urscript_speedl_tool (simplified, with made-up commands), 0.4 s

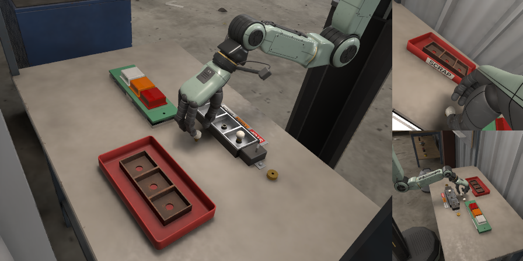R 62 539 643, 0 100 0, -83 0 -56, 29, tips 19 32 149, 31 80 150, 9 80 150, -13 48 80. Base. Camera 597, 7 65 75, 99 -10 0

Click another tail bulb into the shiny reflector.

speedl(in_tool([0.000, -0.002, 0.035, 0.00, 0.00, 0.00]), a=5)
rq_move(183)
set_thumb([0.000, -0.004, 0.000])
set_index([0.000, 0.007, 0.000])
set_middle([0.000, 0.005, 0.000])
set_ring([0.000, 0.000, 0.000])
set_base([0.000, 0.000, 0.000])
